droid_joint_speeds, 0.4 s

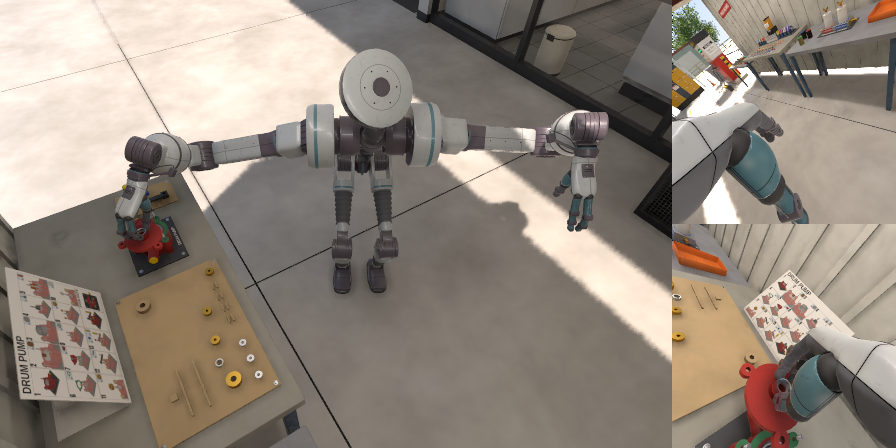R joints 8 68 70 109 64 -93 16, 500 -763 187, 7 -6 -100, 90 -44 9, 21, tips 22 38 153, 35 79 154, 8 80 155. L joints 8 79 71 118 88 -97 17, 508 568 259, 0 0 -100, -100 0 0, 119, tips 21 14 152, 30 -130 154, 6 -130 154. Torso joints 270. Base. Camera 1401 -158 1230, -66 1 -75, 2 100 0

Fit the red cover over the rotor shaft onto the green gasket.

[0.05, -0.19, 0.31, 0.03, 0.00, -0.26, -0.28, 0.95, 0.000, 0.000, 0.000, 0.000, 0.000, 0.000, 0.000, 0.000, 0.000, 0.00, 0.00, 0.00, 0.00, 0.00, 0.00, 0.00, 0.00, 0.000, 0.000, 0.000, 0.000, 0.000, 0.000, 0.000, 0.000, 0.000, 0.000, 0.000, 0.000, 0.000]
